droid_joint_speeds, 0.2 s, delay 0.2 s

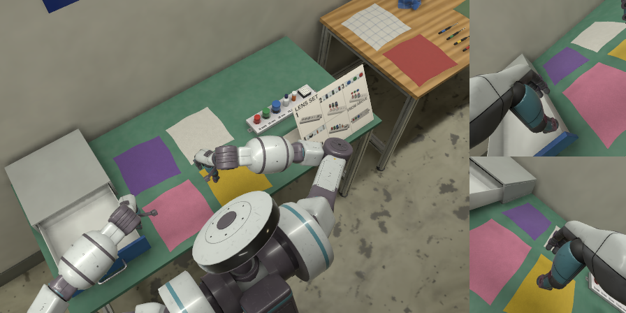R joints 70 55 -50 136 43 -90 58, 583 -168 198, -1 0 -100, 99 12 -1, 70, tips 21 13 153, 30 104 155, 6 103 155. L joints 97 63 -81 135 48 -75 65, 585 172 197, 0 1 -100, -98 18 0, 69, tips 21 -13 153, 30 -103 155, 5 -103 155. Torso joints 474. Base. Camera -260 201 1742, 46 -27 -85, -57 -82 -5

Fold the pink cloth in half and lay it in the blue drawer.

[-0.12, -0.21, -0.29, -0.18, -0.34, 0.13, 0.03, 0.41, 0.000, 0.000, 0.000, 0.000, 0.000, 0.000, 0.000, 0.000, 0.000, -0.26, -0.22, -0.15, -0.13, -0.44, 0.02, 0.25, 0.41, 0.000, 0.000, 0.000, 0.000, 0.000, 0.000, 0.000, 0.000, 0.000, 0.004, 0.000, 0.000, 0.00]
